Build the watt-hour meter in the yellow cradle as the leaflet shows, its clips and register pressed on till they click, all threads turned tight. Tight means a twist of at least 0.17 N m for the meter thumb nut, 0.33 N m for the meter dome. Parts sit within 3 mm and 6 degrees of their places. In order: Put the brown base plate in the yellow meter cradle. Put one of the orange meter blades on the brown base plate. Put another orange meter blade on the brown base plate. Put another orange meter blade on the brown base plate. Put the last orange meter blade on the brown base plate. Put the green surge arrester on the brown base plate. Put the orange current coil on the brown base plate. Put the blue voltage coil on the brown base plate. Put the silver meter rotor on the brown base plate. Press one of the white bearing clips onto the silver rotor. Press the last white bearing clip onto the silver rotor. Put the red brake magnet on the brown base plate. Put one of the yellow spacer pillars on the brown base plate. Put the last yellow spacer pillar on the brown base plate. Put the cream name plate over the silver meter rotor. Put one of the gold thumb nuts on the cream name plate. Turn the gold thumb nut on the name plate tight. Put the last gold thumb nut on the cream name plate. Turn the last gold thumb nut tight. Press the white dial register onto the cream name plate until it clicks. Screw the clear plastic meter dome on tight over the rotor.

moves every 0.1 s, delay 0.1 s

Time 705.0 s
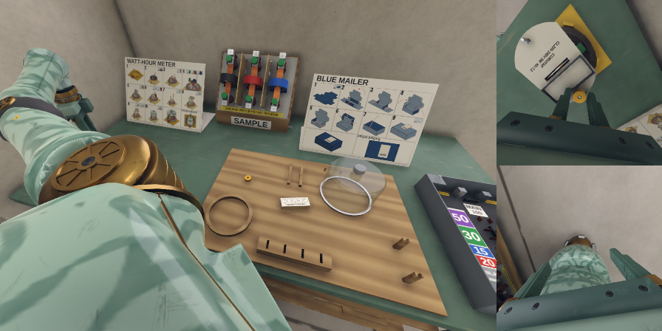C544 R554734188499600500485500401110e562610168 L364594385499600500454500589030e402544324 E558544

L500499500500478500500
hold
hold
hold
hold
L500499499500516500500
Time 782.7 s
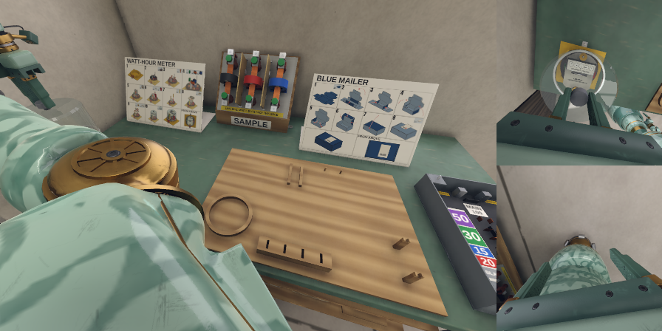C544 R554734188499600500485500401110e563610168 L360559371500600500597500474031e397528313 E558544

hold
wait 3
L500501501
L500504501
L500506501
L500509500
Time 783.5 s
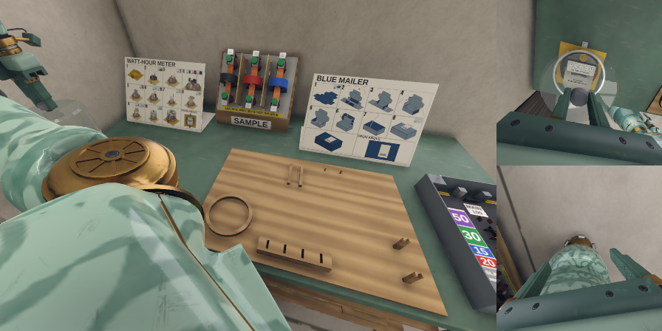C544 R554734188499600500485500401110e563610168 L360561371499600500597501474031e397528313 E558544

L500514499
L500520499
L500522500
L501522500
L501523499
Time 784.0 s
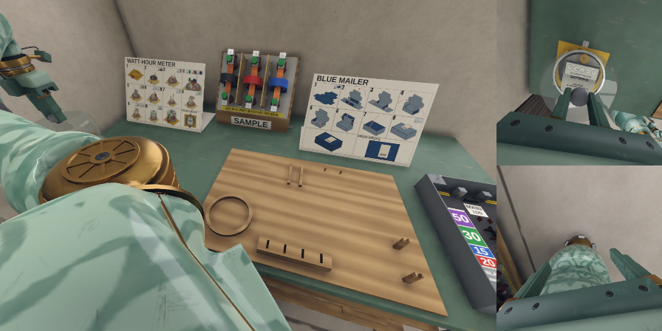C544 R554734188499600500485500401110e563610168 L360571371499600500597501474031e396535311 E558544

L500523499
L500522500e500518500
L500520500
L500515500
L500510499
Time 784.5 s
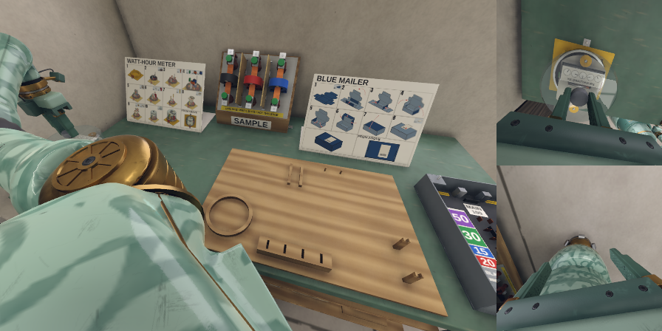C544 R554734188499600500485500401110e562610168 L360584371500600500597500474031e395545310 E558544

L501504499
hold
L500499500
hold
L500499500500503500500
L500499500500515500500
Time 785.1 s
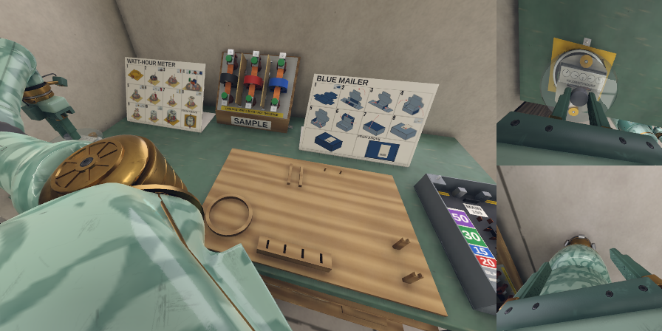C544 R554734188499600500485500401110e562610168 L360586371499600500597501474031e395547310 E558544

L500500500500530500500
L500500500500543500500
L500500500500552500500e504510504
L500500500500555501500
L500500500500555501500e505512506
